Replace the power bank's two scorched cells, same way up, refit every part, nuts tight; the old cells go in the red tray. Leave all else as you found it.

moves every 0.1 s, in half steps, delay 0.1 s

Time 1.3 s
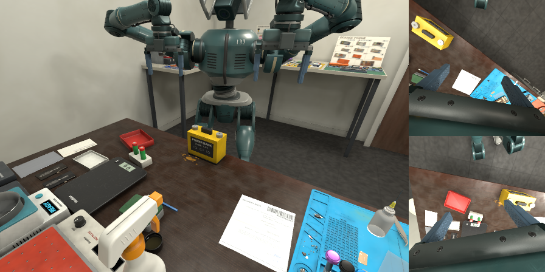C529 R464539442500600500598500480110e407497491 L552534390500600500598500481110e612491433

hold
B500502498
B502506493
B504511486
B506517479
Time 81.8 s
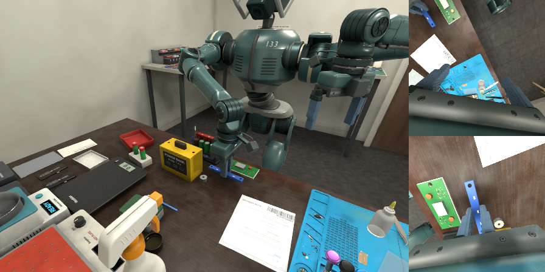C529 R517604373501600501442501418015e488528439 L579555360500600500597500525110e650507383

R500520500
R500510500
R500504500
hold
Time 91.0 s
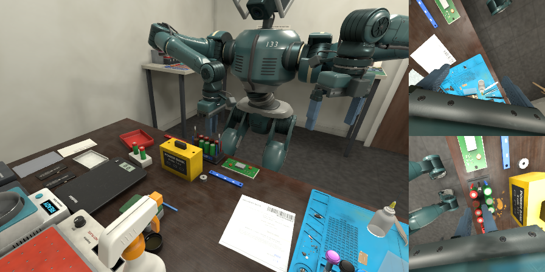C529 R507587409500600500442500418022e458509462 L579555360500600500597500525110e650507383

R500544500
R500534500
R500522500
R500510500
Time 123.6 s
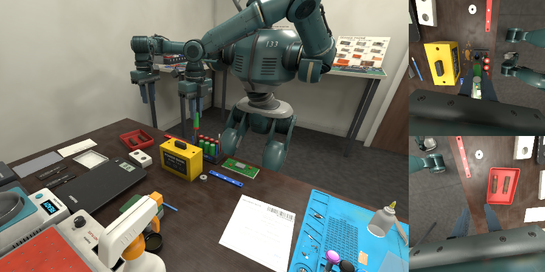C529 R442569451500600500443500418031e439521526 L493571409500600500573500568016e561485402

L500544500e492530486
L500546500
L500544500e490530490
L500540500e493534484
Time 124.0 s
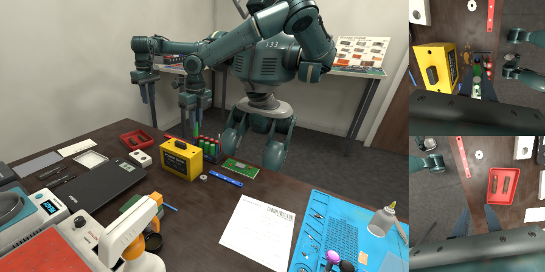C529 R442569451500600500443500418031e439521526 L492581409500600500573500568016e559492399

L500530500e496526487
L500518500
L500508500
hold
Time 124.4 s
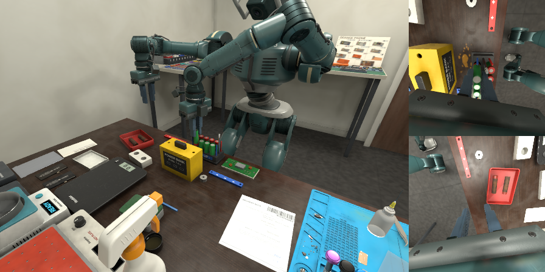C529 R442569451500600500443500418031e439521526 L492588409500600500573500568016e558497396

hold
hold
L500502500
L501506501501500499500
L501510501
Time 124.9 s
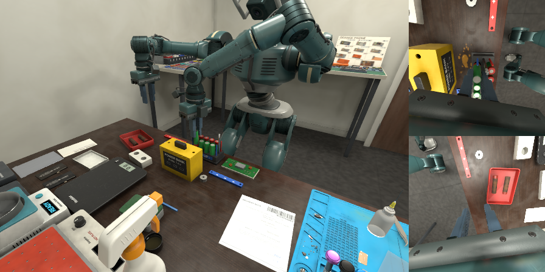C529 R442569451500600500443500418031e439521526 L492588409500600500573500568016e557497396

L500510500
L500510500
L500510500
L500510500
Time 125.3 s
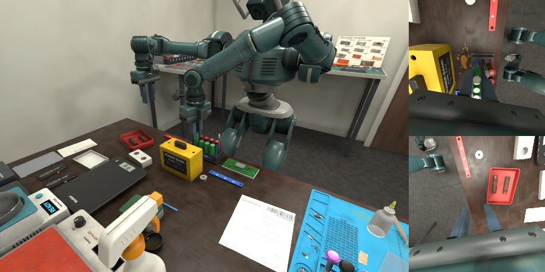C529 R442569451500600500443500418031e439521526 L493591409500600500573499568016e557499396

L500510500
L500512500e500516492
L500510500e502520487
L500510500e502516490
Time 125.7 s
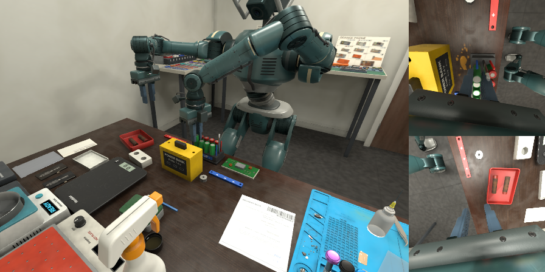C529 R442569451500600500443500418031e439521526 L493593409501600500573499568016e556501395

L500510500
L500510500
L500510500
L500512500
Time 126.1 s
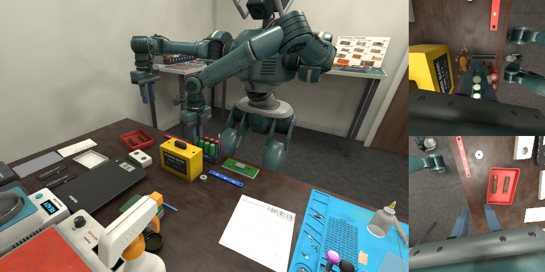C529 R442569451500600500443500418031e439521526 L493595409500600500573499568016e556503394

L500512500
L500508500
hold
hold
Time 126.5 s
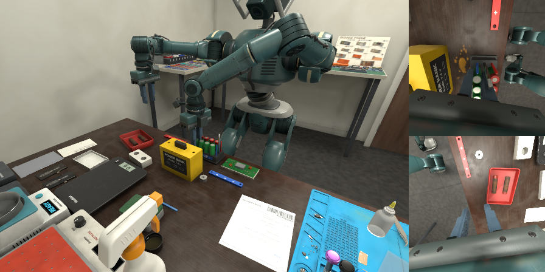C529 R442569451500600500443500418031e439521526 L493597409500600500573499568016e556505394

L500500500500500500510
L500500500500500500505
hold
hold
hold
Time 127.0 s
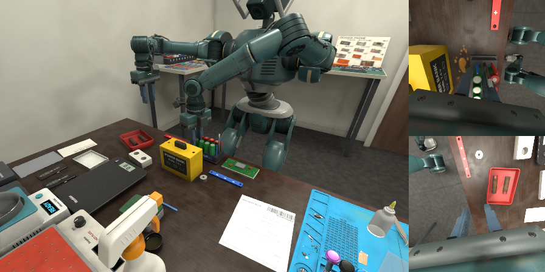C529 R442569451500600500443500418031e439521526 L493597409500600500573499568021e556505394

hold
L500490500
L500472500
R506508497500500500494 L500452500500502500500
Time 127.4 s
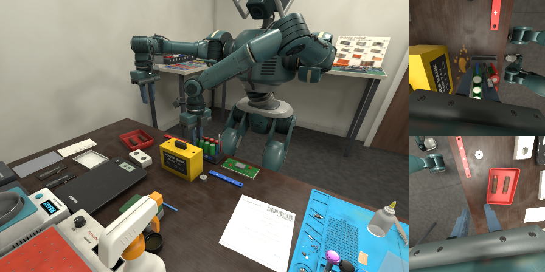C529 R442569451500600500443500418031e439521526 L493597409500600500573499568021e556504394

R517520492 L501442501
R534538484 L514440492500502500500
R550558474e495506472 L539444477500506500500
R563572467 L566452462500512500529
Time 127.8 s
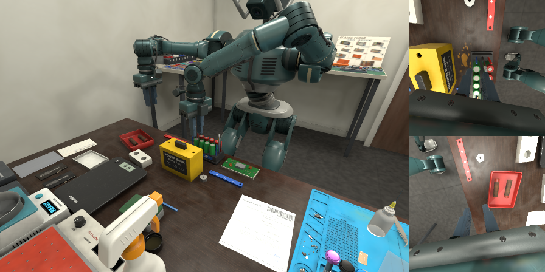C529 R445573449500600500443500418025e439522524 L494585409500600500574500567021e560498393

R569578465 L585456450500516500500
R567578466 L595460446500518500500e600464463
R563572467 L600462443500518500500e607470467
R553558474 L602464441501518499500e611480471
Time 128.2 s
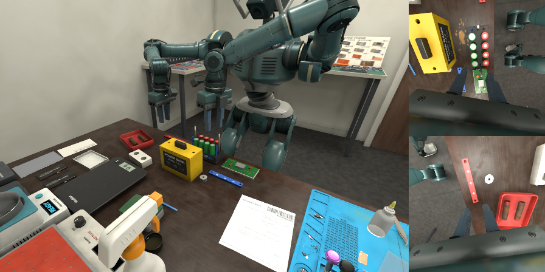C529 R459590442500600500443500418025e438526513 L511575399499600500581500559044e578489385

R537540481 L603466440500520497500e612488476
R521524491 L602470441500520497500e612496481
L602470441500518500500e616502488
R501502499 L600472440500518500500e618514493
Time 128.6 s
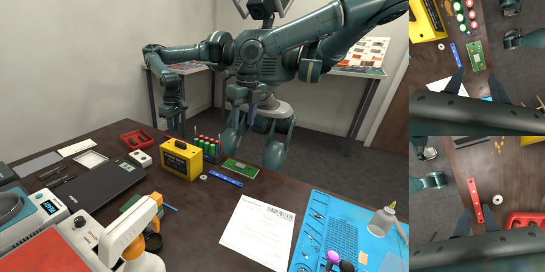C529 R468599437500600500443500418025e438530505 L533568386500600500589500546050e603486380

L603470440499518499500e619534494
L603472437500518497500
L602472439500518497500
L597472443499516499500e596548513
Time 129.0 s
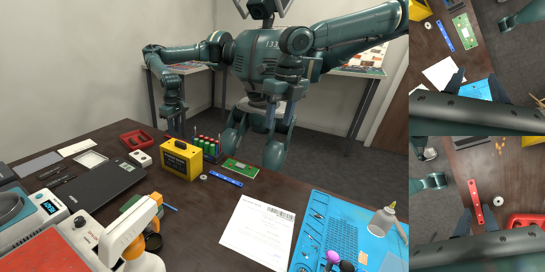C529 R468600437500600500443500418025e438530505 L555561374500600500594500534050e629492379

L593472444499510499500
L579480452500506497500
L556484466
L532490481
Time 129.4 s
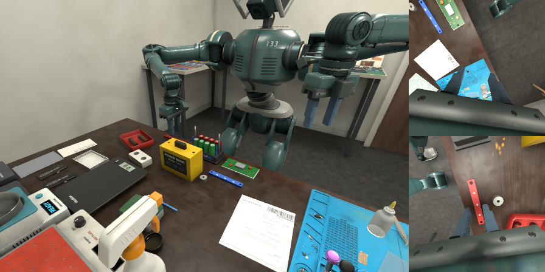C529 R468600437500600500443500418025e438530505 L575556363500600501597500526050e647501383

hold
L503500497500500500500
hold
hold
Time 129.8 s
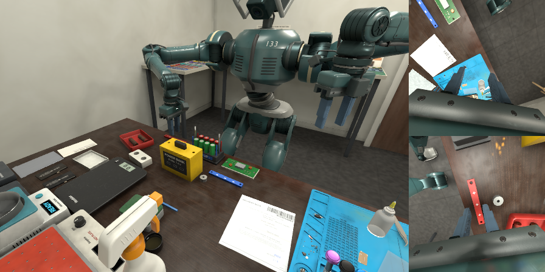C529 R468600437500600500443500418025e438530505 L579555360500600500597500525050e650503384

R500512500
R499526501
R499534501
R501532501
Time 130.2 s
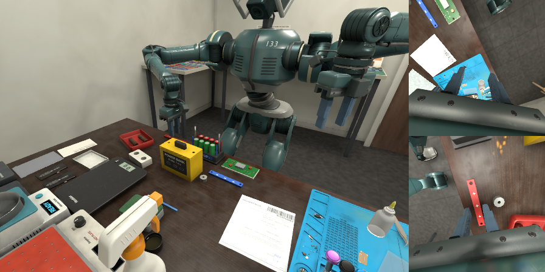C529 R468602437500600500443500418025e438531505 L579555360500600501597500525050e650503384

R500524500
R500516500
R500510500
hold
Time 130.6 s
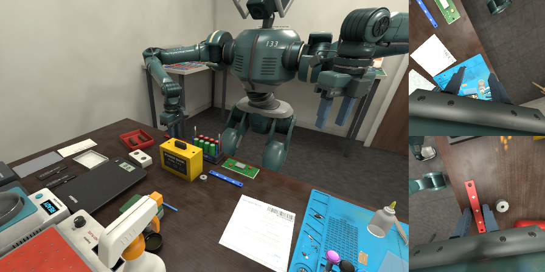C529 R468608437500600500443500418025e439533504 L579555360500600501597500525050e650503384

hold
hold
R500498500500500500483
hold
hold
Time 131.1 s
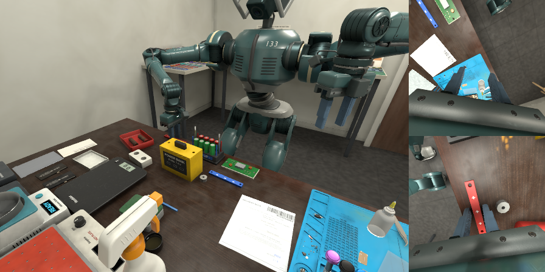C529 R468608437500600500443500418021e439533504 L579555360500600501597500525050e650503384

hold
hold
R500500500500500500493
R500490500e499488499
R500470500
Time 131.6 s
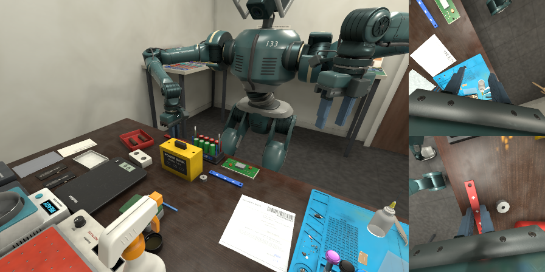C529 R468608437500600500443500418015e439533504 L579555360500600501597500525050e650503384

R503442497
R509416495
R516400488
R527394479
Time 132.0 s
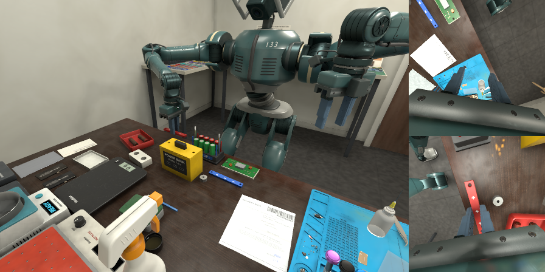C529 R469597437500600500443500418015e438528505 L579555360500600501597500525050e650503384

R546406467
R566430453501502501500e517460423
R581460440
R591492433
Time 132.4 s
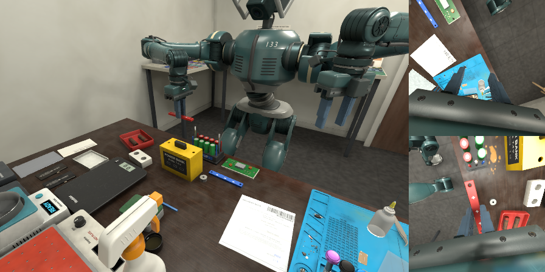C529 R479577430500600500442500418015e440520495 L579555360500600500597500525050e650503384

R592510434
R585516438
R570514449
R549510464
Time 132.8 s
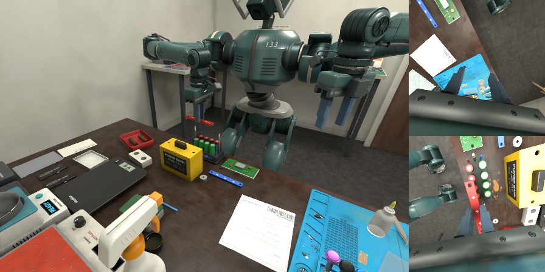C529 R498577416500600501442500419015e449519473 L579555360500600500597500525050e650503384

R527506479
R511502492
hold
hold
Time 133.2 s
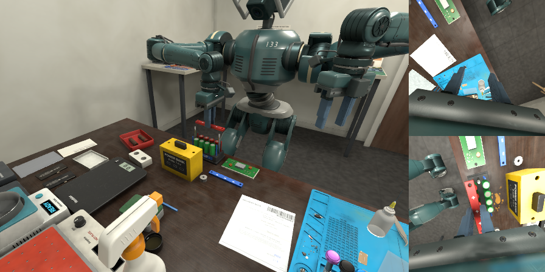C529 R505578411500600500442500419015e454520465 L579555360500600501597500525050e650503384

R499516501
R499532501
R499538501
R500536500
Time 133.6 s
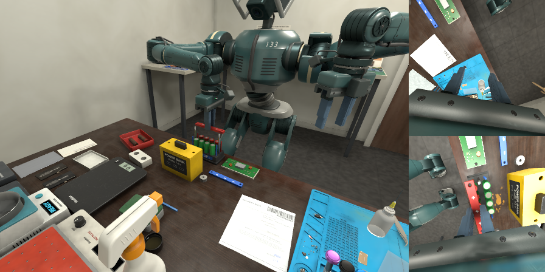C529 R505583411500600500442500418015e453523465 L579555360500600501597500525050e650503384

R500534500
R500530500
R500524500
R500518500
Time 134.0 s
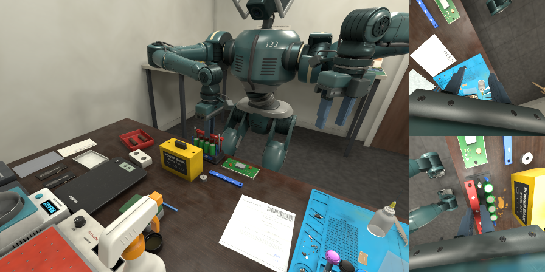C529 R505589411500600500442500419015e454525465 L579555360500600501597500525050e650503384

hold
hold
hold
R500504500500500500510
R500504500500500500507
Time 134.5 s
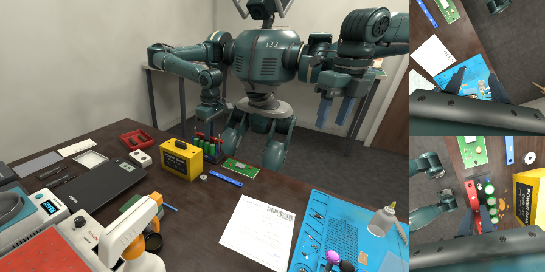C529 R505591411500600500442500419015e454527465 L579555360500600501597500525050e650503384

hold
hold
R500488500
R500472500e500478500 Le500498500
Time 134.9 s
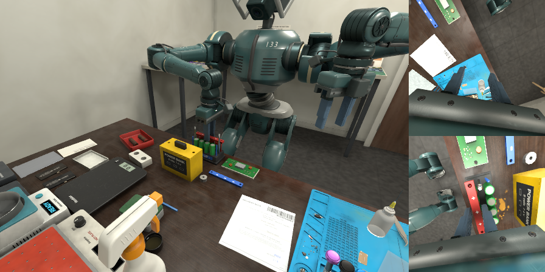C529 R505591411500600500442500419022e454526465 L579555360500600501597500525050e650503384

R503452492
R506434478
R514438454500500500504
R524458427
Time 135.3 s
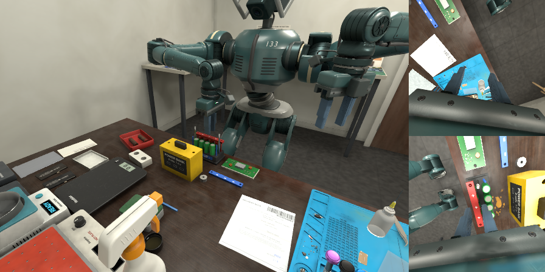C529 R506582409500600500442500418022e455521464 L579555360500600500597500525050e650503384

R532488409500498500500
R532512400
R532536400
R530556407
